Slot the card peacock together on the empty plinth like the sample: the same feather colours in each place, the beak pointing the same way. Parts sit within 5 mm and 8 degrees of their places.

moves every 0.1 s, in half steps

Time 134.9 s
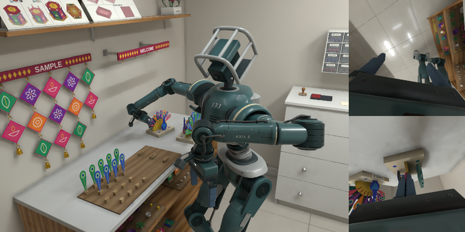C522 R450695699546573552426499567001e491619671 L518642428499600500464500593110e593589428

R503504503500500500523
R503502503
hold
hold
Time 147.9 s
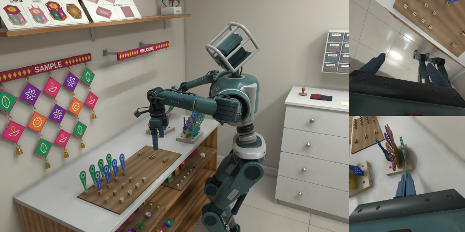C522 R485688754447564444427499568001e569624741 L478642520499600500516500599110e543589481

R492506493
R492506493
R494504492
R494504492
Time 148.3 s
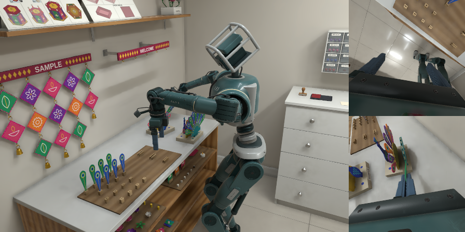C522 R484689752447564444427499568001e569624741 L478642520499600500516500599110e543589481

R494504492
R494506492
R492508491
R492506493
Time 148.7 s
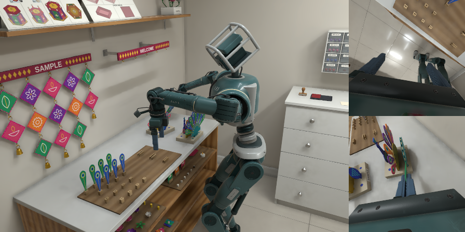C522 R482690750447564444427499568001e568625741 L478642520499600500516500599110e543589481

R492504493
R493504495
R494506492
R494506492
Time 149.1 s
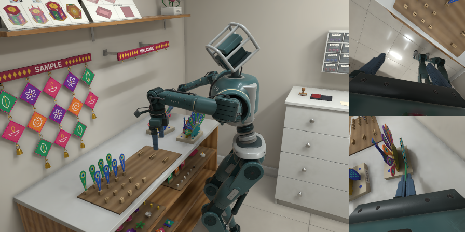C522 R481691749447564444427499568001e567625740 L478642520499600500516500599110e543589481

R495504494
R496504495500500500523
hold
R499502498
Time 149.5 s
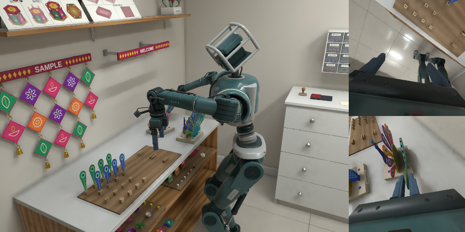C522 R480691748447564444427499568016e567626740 L478642520499600500516500599110e543589481

hold
hold
hold
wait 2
R510486512502500499500
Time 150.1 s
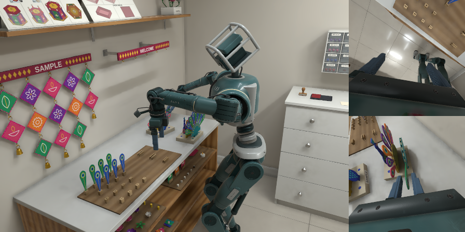C522 R480691748447564444427499568024e567626740 L478642520499600500516500599110e543589481

R520470522503500497500
R517450515506500495500
R502434496510498490500
R487422474516498485500e519456508
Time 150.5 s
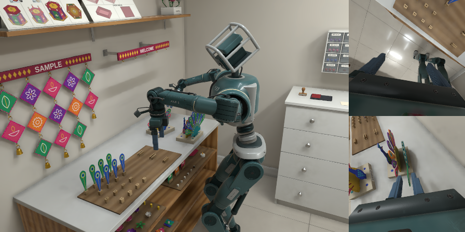C522 R482680750451570448426499568024e571621742 L478642520499600500516500599110e543589481

R479420458521500481500e512462503
R475428443525500477500e503470503
R477446433526500474500e485478497
R477468423526500474500e471480495
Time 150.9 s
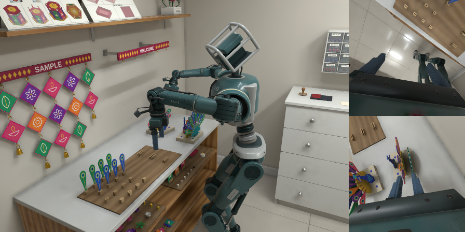C522 R478667739462583459426499568024e572614742 L478642520499600500516500599110e543589481

R481490418526500474500e461480493
R485510414527500476500e451480490
R487526410526500474500
R484534410526500474500
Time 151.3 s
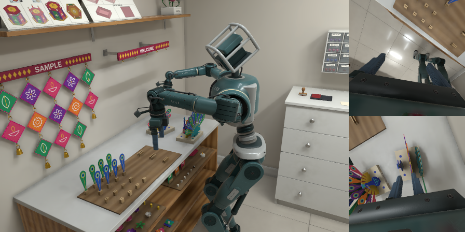C522 R474669719480596479426500568024e562610740 L478642520499600500516500599110e543589481

R478534412524500476500
R468526418524500476500
R458514429525500477500
R457500453519500482500
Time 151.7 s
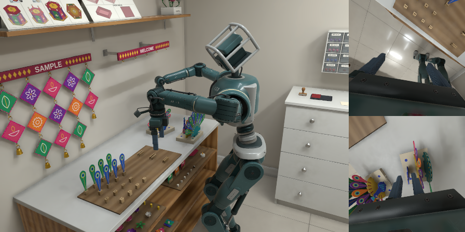C522 R467673703497600497426500567024e541607731 L478642520499600500516500599110e543589481

R461492477511500488500
R477492493
R492496499502500499500
hold
hold
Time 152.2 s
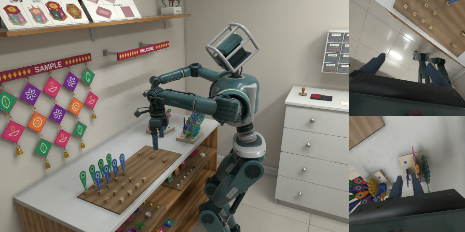C522 R463672701501600500426500568024e533606725 L478642520499600500516500599110e543589481

B500501501
B497504509
B492510525
B485518543
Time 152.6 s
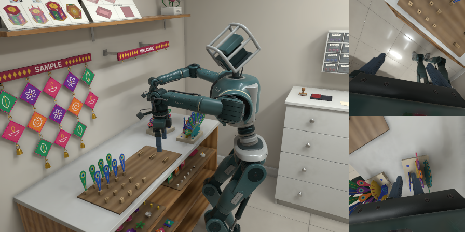C522 R460672693500600499423501564024e531606722 L484642512500600500512500599110e548589478

B480524557
B477527565
B477528568
B478526565
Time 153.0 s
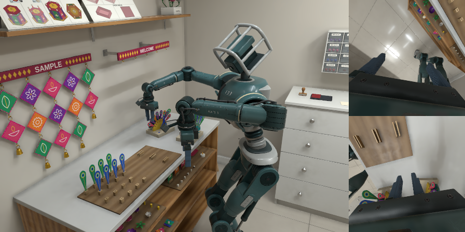C522 R454672655500600500413500549024e519606699 L511642482499600500493500600110e579589462

B481523557
B485517543
B491511526
hold
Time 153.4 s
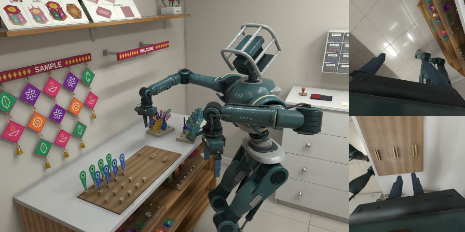C522 R454672633500600500408500539024e512606681 L530642468499600500482500598110e604589454

B501500502
B503498501
B503498504
B503499507
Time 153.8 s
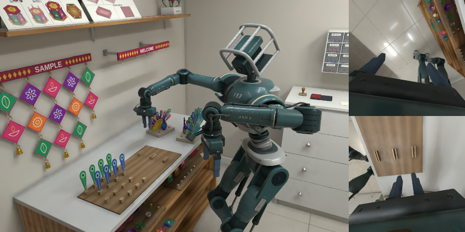C522 R452672633500600500408500538024e511606680 L530642468499600500481500598110e603589454

B503499509
B504499510
B505498511
B505498513
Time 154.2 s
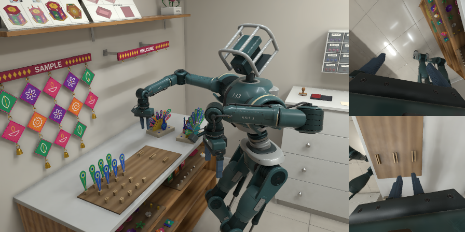C522 R449672629500600500406500535024e506606678 L531642466499600500478500598110e605589455

B506497515
B507497515
B507497516
B507497517
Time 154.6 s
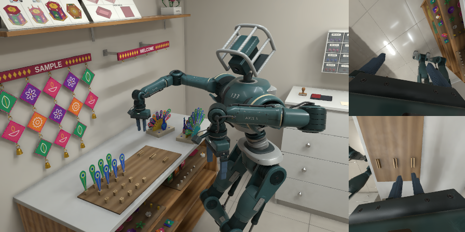C522 R445672624500600500405500532024e500606675 L533642464499600500474500597110e608589456

B507497518
B508497518
B508497518
B508496518
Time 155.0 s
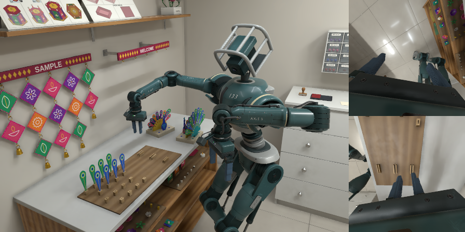C522 R440672616500600500404500527024e492606670 L537642461499600500469500595110e612589457

B508496518
B508497517
B507497517
B507497517
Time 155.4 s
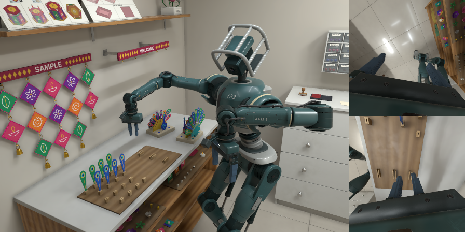C522 R435672607500600500402500521024e484606665 L540642459499600500464500593110e615589458

B507497516
B507497514
B506497513
B505498512
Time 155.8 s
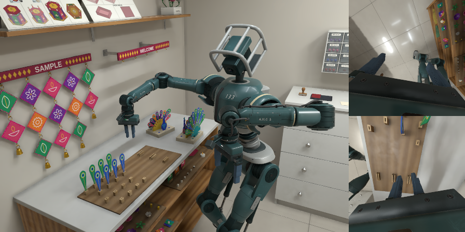C522 R431672601500600500401500517024e478606661 L542642457499600500460500592110e617589460

B504498511
B504498509
B503499508
B502499506
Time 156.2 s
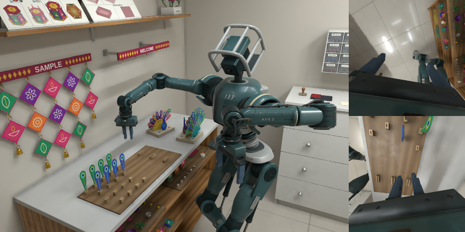C522 R429672598500600500401500515024e474606657 L544642456499600500458500591110e619589461

B502499504
hold
hold
B500500501
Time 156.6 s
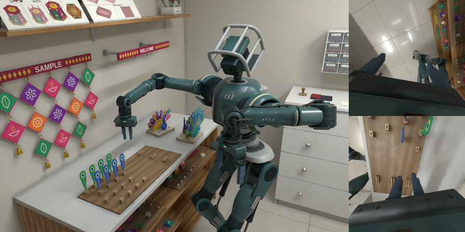C522 R428672597500600500401500514024e473606657 L544642456500600500457500590110e619589461

B501500503
B502499504
B502499505
B503499506
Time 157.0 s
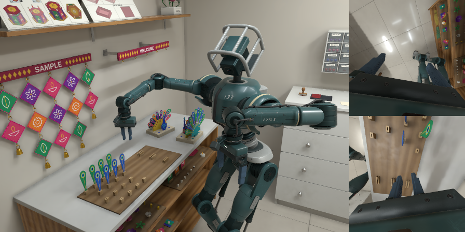C522 R428672595500600500401500513024e471606656 L545642455500600500456500590110e620589462

B503499507
B503498508
B503498509
B504498509
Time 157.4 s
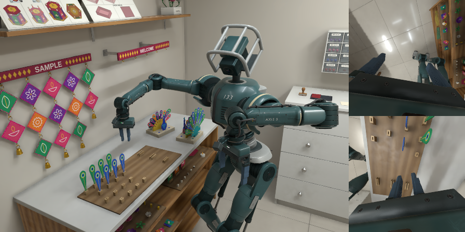C522 R426672592500600500401500511024e469606653 L547642455499600500454500589110e622589462

B504499509
B504499508
B504499508
B503498508
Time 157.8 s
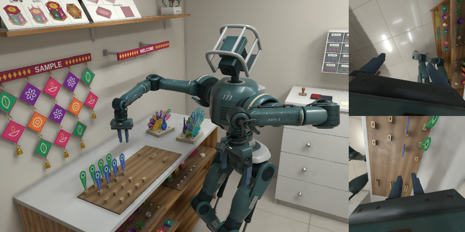C522 R424672587500600500400500508024e465606650 L548642453499600500452500588110e623589463

B503498507
B502499506
B502499504
B502500503
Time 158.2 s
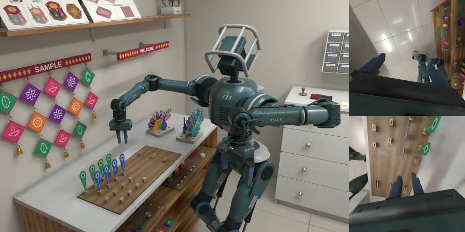C522 R423672584500600500400500506024e463606648 L550642453499600500451500587110e624589464

B501500502
hold
hold
R500500500
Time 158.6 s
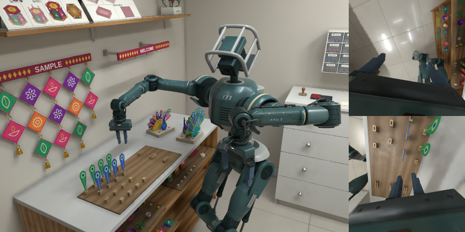C522 R423672584500600500400500506024e463606647 L550642453499600500450500587110e624589464

hold
hold
hold
R493504498504508499500
R488508494509516498500
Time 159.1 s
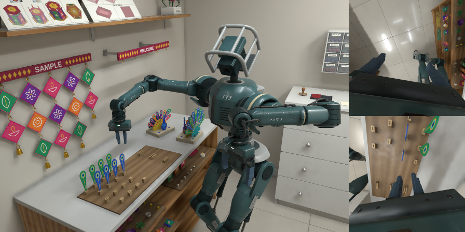C522 R422672584501600502400501510024e462606646 L550642453499600500450500587110e624589464

R487504490512524498500
R487498487515530496500
R488490482516534495500
R492488473517534496500
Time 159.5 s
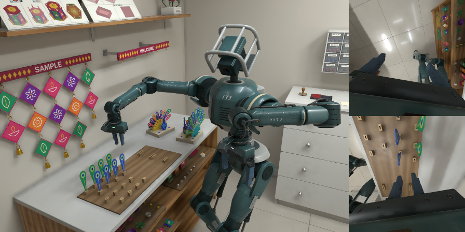C522 R420672581505599510404502528024e461606636 L550642453499600500450500587110e624589464

R499498460516532497500
R504512451515530496500
R505526458510520497500
R503532475506510501500
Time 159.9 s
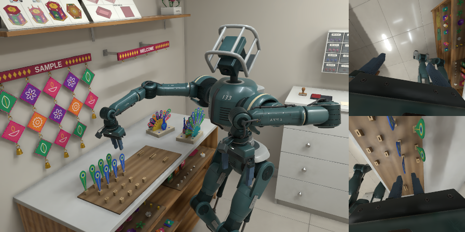C522 R420674572510598519412500548024e461609621 L550642453500600500450500587110e624589464

R501524489501504502500
hold
R500500500500500500500
hold
R500500500
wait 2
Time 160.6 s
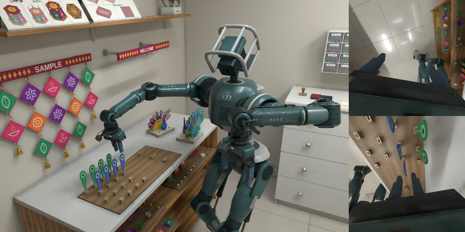C522 R420677571510598519413499549024e461610618 L550642453499600500450500587110e624589464

R511506504
R520510509
R516508507
hold
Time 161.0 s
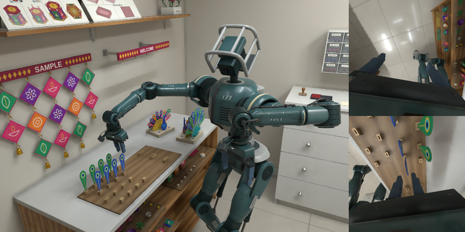C522 R423678572510598519413499549024e461610622 L550642453499600500450500587110e624589464

hold
hold
hold
R500520500
R500540500
